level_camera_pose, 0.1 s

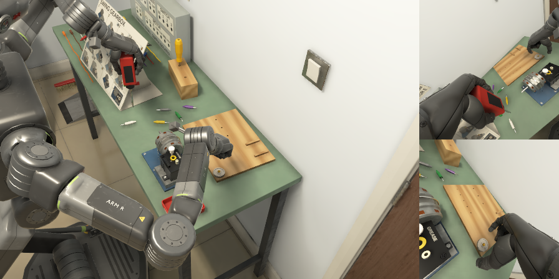R 33 909 780, -2 100 1, 56 0 83, 46, tips 15 3 125, 15 84 125, 6 44 74, -10 40 66, -21 39 59. L -237 706 968, 0 100 0, -94 0 -35, 35, tips 5 -20 123, 22 -69 125, 5 -71 126, -13 -71 122, -27 -67 109. Base. Camera 992, 2 72 69, 100 -3 0
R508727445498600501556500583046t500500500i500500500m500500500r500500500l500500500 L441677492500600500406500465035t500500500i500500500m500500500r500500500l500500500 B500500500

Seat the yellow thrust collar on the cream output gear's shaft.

R498718446492600504553500585032t500509500i500488500m500499500r500500501 L441676492500600500406500465020t508462487i498520493m500512496r501506498
